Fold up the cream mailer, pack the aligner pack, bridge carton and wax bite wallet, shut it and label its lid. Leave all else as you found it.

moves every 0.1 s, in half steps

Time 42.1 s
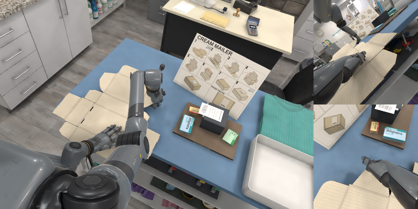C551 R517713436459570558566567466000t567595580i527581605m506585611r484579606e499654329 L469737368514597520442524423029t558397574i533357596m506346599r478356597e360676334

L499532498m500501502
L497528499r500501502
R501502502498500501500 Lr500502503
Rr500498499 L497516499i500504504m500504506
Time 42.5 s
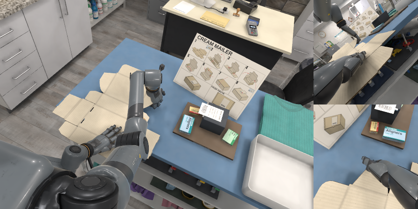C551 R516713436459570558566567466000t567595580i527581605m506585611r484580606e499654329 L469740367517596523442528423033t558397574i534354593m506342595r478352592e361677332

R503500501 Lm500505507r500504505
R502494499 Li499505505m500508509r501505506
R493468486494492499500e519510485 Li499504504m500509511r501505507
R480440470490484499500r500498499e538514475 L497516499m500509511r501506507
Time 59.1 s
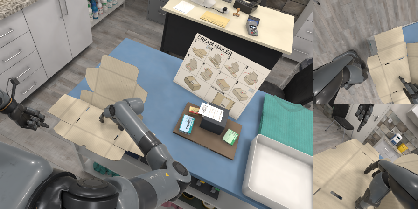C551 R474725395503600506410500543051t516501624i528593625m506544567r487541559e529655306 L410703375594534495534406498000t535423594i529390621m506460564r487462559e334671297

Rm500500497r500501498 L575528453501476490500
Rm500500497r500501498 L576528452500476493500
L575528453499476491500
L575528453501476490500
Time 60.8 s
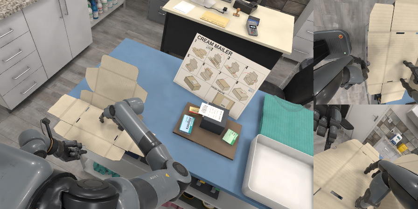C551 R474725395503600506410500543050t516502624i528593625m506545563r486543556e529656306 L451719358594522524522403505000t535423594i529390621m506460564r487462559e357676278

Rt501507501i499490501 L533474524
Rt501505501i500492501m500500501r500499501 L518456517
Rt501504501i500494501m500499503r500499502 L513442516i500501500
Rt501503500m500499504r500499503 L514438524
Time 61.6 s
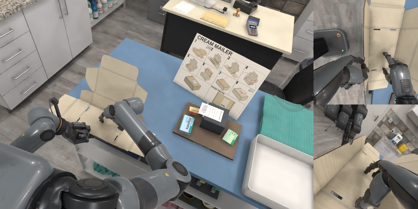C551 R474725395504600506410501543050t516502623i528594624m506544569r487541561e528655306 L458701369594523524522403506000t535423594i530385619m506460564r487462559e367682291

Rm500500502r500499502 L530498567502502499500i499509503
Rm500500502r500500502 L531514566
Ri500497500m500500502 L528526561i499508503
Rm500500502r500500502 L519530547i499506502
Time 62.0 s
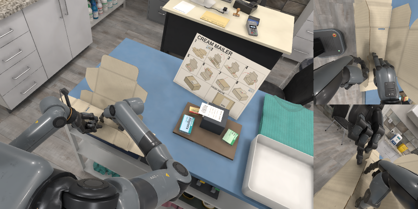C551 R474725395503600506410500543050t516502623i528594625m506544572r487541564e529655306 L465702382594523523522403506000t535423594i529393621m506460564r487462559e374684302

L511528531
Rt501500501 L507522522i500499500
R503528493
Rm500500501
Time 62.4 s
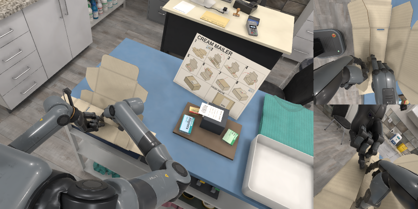C551 R474725395504600507410500543050t514502624i528593624m506544573r487540565e528656306 L465705384594524523523403507000t535423594i528402624m506460564r487462559e375684304

R506528494 L509506513i501493499
L502490499i501491498
L494474480i501490498
L483476463i501492498e473498463
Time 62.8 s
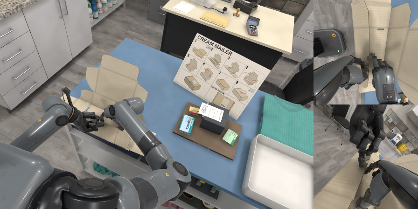C551 R474725395504600507410501543050t515502624i528593624m506544574r487540565e529655306 L465701382594523524522403506000t535423594i529397623m506460564r487462559e374684302

R506528494t502500500 L474484450i501491497e465494454
L474496446i501492497e465490447
L476506449i501492496e466488445
L481514457i500497498e471488452
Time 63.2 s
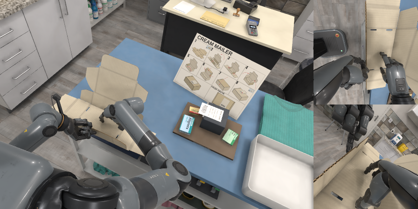C551 R474725395503600507410500543050t515501624i528593624m506544574r487540565e528655306 L459700371594523524522403505000t535423594i530387620m506460564r487462559e367682291

L487518470i500502501e479490464
L493512486i500504502e487494480
Le496498493
hold
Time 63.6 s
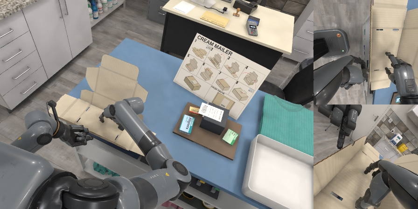C551 R474725395503600506410500543050t515501624i528593624m506544574r487540565e528655306 L457701366595522524522403505000t535423594i530389620m506460564r487462559e364680286

Li500501500
hold
hold
L502504503
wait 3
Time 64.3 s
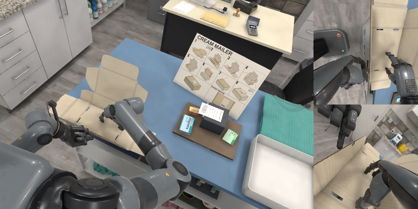C551 R474725395503600506410500543050t515501624i528593624m506544574r487540565e528655306 L457702366595522524522403505000t535423594i530390620m506460564r487462559e364680286

L466504518
L428508533
L414510540498502501500e448490508
L414508540498504501500e448490513
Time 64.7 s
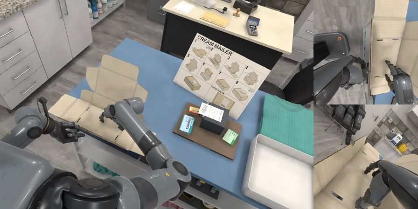C551 R474725395504600507410500543050t515502624i528593624m506544574r487540565e528655306 L447703370595523524522403505000t535423594i530390620m506460564r487462559e357679286

L416510539501504502500e455490508
L418512535e459488503
L417516531498502501500
L421520529498502501500
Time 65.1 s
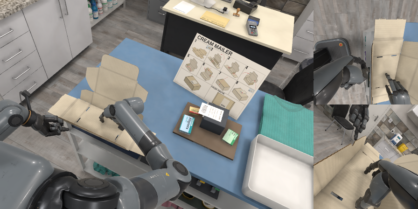C551 R474725395503600506410500543050t515501624i528593624m506544574r487540565e528655306 L426705378595523521523403505000t535423594i530390620m506460564r487462559e348676287

L452530532499502503500
L488536539501504502500
L504518553500504500500
L505496559498506501500
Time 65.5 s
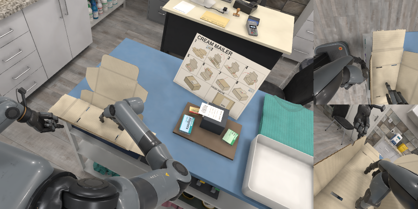C551 R474725395503600507410500543050t515501624i528593624m506544574r487540565e528655306 L419710386595523519523403504000t535423594i530390620m506460564r487462559e346677294

L507488551499518503500
L510488541501530502500
L518490534500534500500
L523490531500534500500t500501501
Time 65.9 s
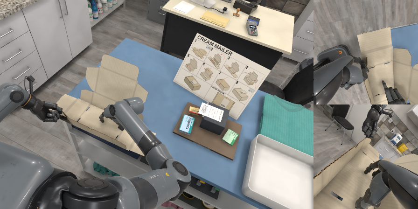C551 R474725395503600507410500543050t515501624i528593624m506544574r487540565e529655306 L421708394597524500524403500000t535422594i530389620m506460564r487462559e346677310

L527490526500536500500
L530490521500536500500
L534494516501536502500i500502501
L535496510500536500500i500503501
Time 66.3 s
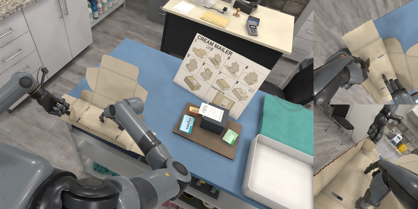C551 R474725395503600507410500543050t515501624i528593624m506544574r487540565e529655306 L426706397594524477523403495000t535423595i530388620m506460564r487462559e348675326

L535496506500534500500
L535498498500534500500i500503501
L530502495501534502500i500502501
L524504493502534503500
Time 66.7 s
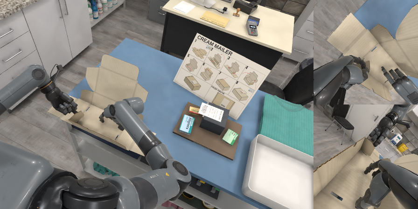C551 R474725395503600506410500543050t515501624i528593624m506544574r487540565e529655306 L434705395583525451521403488000t535423595i529391621m506460564r487462559e353673337

L522504490503534505500
L521504488502534503500
L519506482502536503500
L518510473504536502500
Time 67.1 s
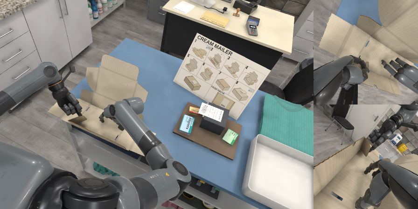C551 R474725395503600506410500543050t515501624i528593624m506544574r487540565e529655306 L437705391567528431520404480000t535423595i529391621m506460564r487462559e357670345

L516510470504536502500i500499500e505484526
L515510471502532503500e498478530
L509508485501520502500e499484520
hold
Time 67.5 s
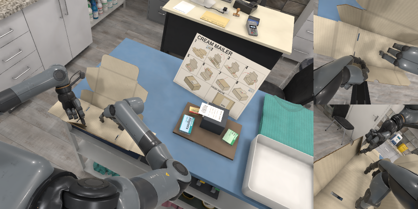C551 R474725395503600506410500543050t515501624i528593624m506544574r487540565e528655306 L439707385550531419516405474000t535423595i530390621m506460564r487462559e358666350

hold
hold
hold
L502502506500498500500
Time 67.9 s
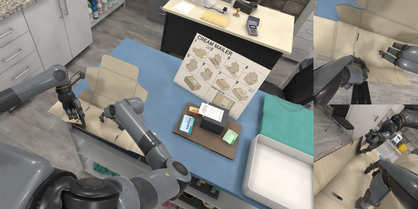C551 R474725395503600506410500543050t515501624i528593624m506544574r487540565e528655306 L439707384549531418516405473000t535423595i530390621m506460564r487462559e357666350

L497498517498486501500
L492496527497474499500i500499499
L488494532496470498500
L488494532495468496500i500500499
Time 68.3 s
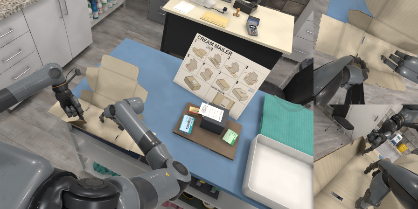C551 R474725395503600506410500543050t515501624i528593624m506544574r487540565e528655306 L438706389561529427519404477000t535423595i530389620m506460564r487462559e355667348

L486496526495468496500
L485498522496468498500
L483500518498468497500i500500501
L482502517498468497500
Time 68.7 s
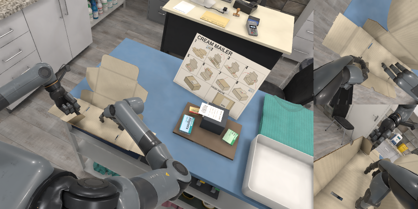C551 R474725395503600506410500543050t515501624i528593624m506544574r487540565e528655306 L435705394578526444521403484000t535423595i530390620m506460564r487462559e350669342

L480502513496468498500
L479502512496468498500
L475504509499468498500
L474506508500470500500
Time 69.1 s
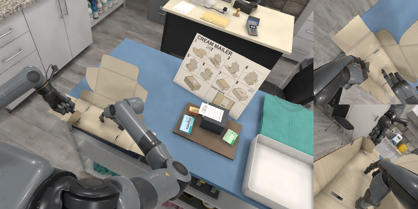C551 R474725395503600506410500543050t515501624i528593624m506544574r487540565e528655306 L430705397590524464522403491000t535423595i530390621m506460564r487462559e346671333

L484504505500482500500
hold
hold
hold
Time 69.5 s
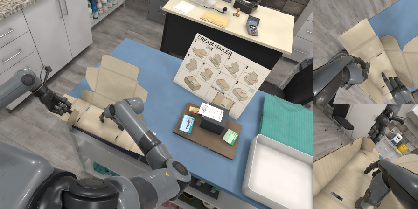C551 R474725395503600507410500543050t515501624i528593624m506544574r487540565e528655306 L428705397593524472523403493000t535423595i530390621m506460564r487462559e344672330

hold
hold
L488506537500496500500
L474508570500492500500
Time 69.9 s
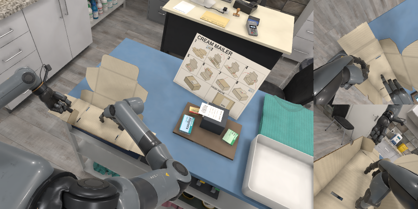C551 R474725395503600507410500543050t515502624i528593624m506544574r487540565e528655306 L427705400593524473523403493000t535423595i530390621m506460564r487462559e344672331

L471510584498490501500
L476510583498490501500
L490506583500490500500
L509504583500488500500
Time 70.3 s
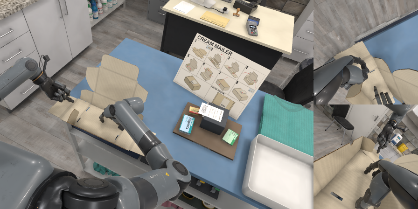C551 R474725395503600506410500543050t515501624i528593624m506544574r487540565e528655306 L422707418595524479523403495000t535423595i530390621m506460564r487462559e349668342

L522502584500488500500
L529504579501490502500
L539510558
L553520532501500502500
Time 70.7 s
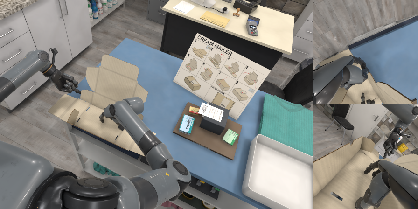C551 R474725395503600506410500543050t515501624i528593624m506544574r487540565e528655306 L429708434596524485524403496000t535423595i530390621m506460564r487462559e359664353

L564528506498508501500
L563528487498510501500
L526510473501506502500
L482490466501504502500
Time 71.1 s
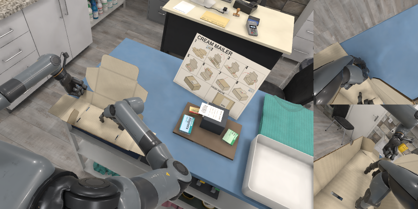C551 R474725395503600506410500543050t515502624i528593624m506544574r487540565e528655306 L437711430595525479524403495000t535423595i530390621m506460564r487462559e365664355

L468480459500506500500
L477478455499512498500
L497478452500514500500t500499500
L513482451498514501500
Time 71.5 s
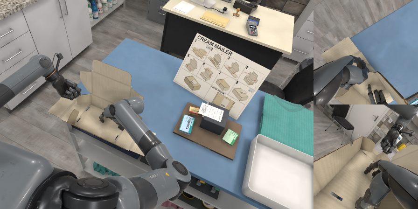C551 R474725395503600506410500543050t515501624i528593624m506544574r487540565e528655306 L434706419593525472523403492000t535423595i530388620m506460564r487462559e357667348

L527486454497514499500i500501500
L540490462500512500500i500501500
R507528493 L555498471499508503500i500502500
L562504481500504507500i500503501
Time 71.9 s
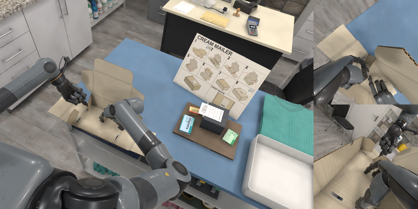C551 R474725395503600507410500543050t515501624i528593624m506544574r487540565e528655306 L443704411590526465525404491000t535422595i530389620m506460564r487462559e358669347

L554508495502502506500t500501500
L546512508502500503500i500502501
L539516512501500504500
L538514513501500504500
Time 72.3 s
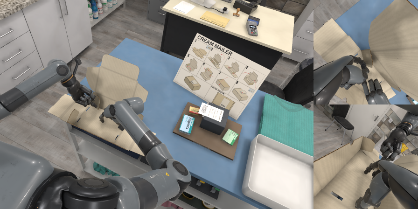C551 R474725395503600507410500543050t515502624i528593624m506544574r487540565e529655306 L453706411589530465528405489000t535423595i529391621m506460564r487462559e365669350

L524510511
hold
R504528492 L499502503
hold
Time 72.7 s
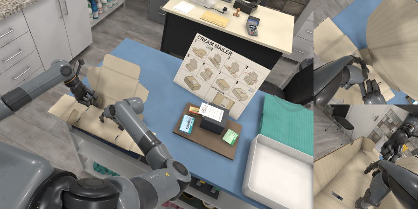C551 R474725395504600507410500543050t515502624i528593624m506544574r487540565e528655306 L454707412589531465529405489000t535423595i529391621m506460564r487462559e367668351

L501502504
L498502504i500499500
L476494497499500498500e474502493
L452488493498500494500e456504484
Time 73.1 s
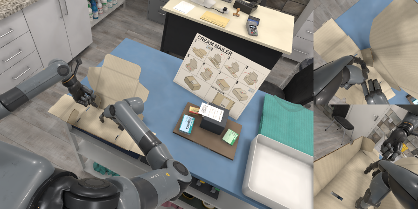C551 R474725395504600507410500543050t515502624i528593624m506544574r487540565e529655306 L451705411589530465528405489000t535423595i529391621m506460564r487462559e364668350

L440490499497500492500i500499499
L439492509496500491500
L445500522496498493500
L453506531498494497500
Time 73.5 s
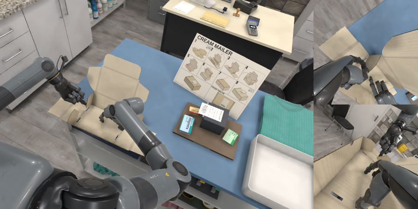C551 R474725395503600507410500543050t515501624i528593624m506544574r487540565e529655306 L439704412591525466523403491000t535423595i530390620m506460564r487462559e356668347

L474506522
L492504510
hold
L502502503
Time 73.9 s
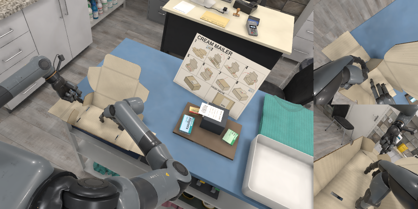C551 R474725395503600507410500543050t515501624i528593624m506544574r487540565e529655306 L435704415592524468522403492000t535423595i530390620m506460564r487462559e355668347

hold
hold
L467506490500490500500
L434508479500478500500
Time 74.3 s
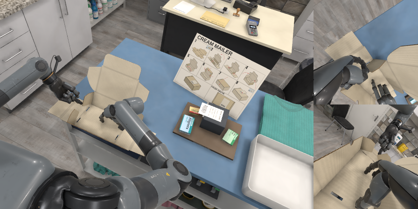C551 R474725395503600506410500543050t515501624i528593624m506544574r487540565e529655306 L433704414592524470523403492000t535423595i530390620m506460564r487462559e353669344

L420508474499474498500
L420508474499476498500
L424510476499476498500
L424510476499474498500
